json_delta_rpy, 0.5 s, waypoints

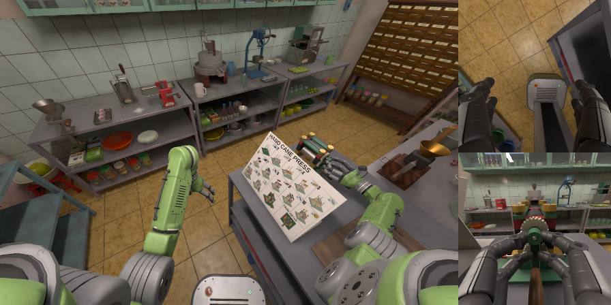R 611 -493 109, 88 47 -9, 47 -88 0, 15, tips 19 -15 145, 18 16 145, -18 11 144, -18 -10 145. L 435 148 84, 0 0 -100, 0 -100 0, 126, tips 18 74 147, 18 -74 147, -18 -74 147, -18 74 147. Base. Camera 115 -1 700, 69 1 -72, 1 -100 0

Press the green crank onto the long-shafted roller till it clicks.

{"right": {"position": {"x": -2.2, "y": -0.8, "z": 0.7}, "rotation": {"roll": 0.0, "pitch": -0.2, "yaw": 0.1}, "grip": 0.17, "thumb": {"thumb_x": -0.3, "thumb_y": -3.2, "thumb_z": -0.1}, "index": {"index_x": 0.0, "index_y": 3.3, "index_z": -0.1}, "middle": {"middle_x": 0.0, "middle_y": 3.1, "middle_z": 0.2}, "ring": {"ring_x": 0.0, "ring_y": -3.1, "ring_z": 0.2}}, "left": {"position": {"x": -0.5, "y": -0.1, "z": 0.3}, "rotation": {"roll": 0.0, "pitch": -0.1, "yaw": 0.0}}, "base": {"forward": -0.2, "left": -0.1, "turn_left": -0.1}}
